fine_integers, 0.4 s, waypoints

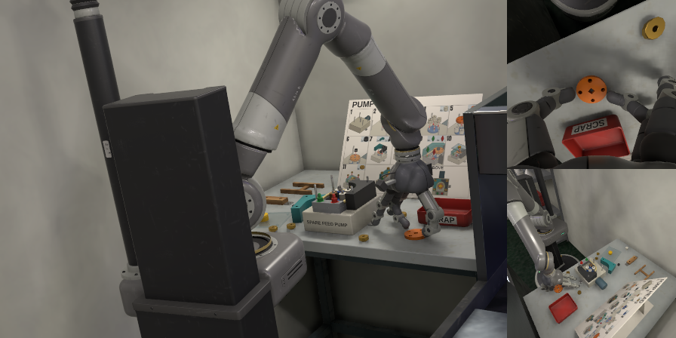R 481 -235 17, 0 0 -100, 56 83 0, 52, tips 0 -39 163, 30 116 164, 0 36 161, -30 125 157. Camera -987 -661 597, 84 48 -24, 46 -87 -16
48076,-23532,1703,-9172,-30039,-37,5162,0,-3930,16303,3034,11585,16426,0,3563,16137,-3034,12499,15662

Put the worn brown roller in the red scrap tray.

48750,-21690,9239,-14036,-28076,-76,5203,0,-3871,16141,3034,12386,15786,0,3650,16337,-3034,12565,15708
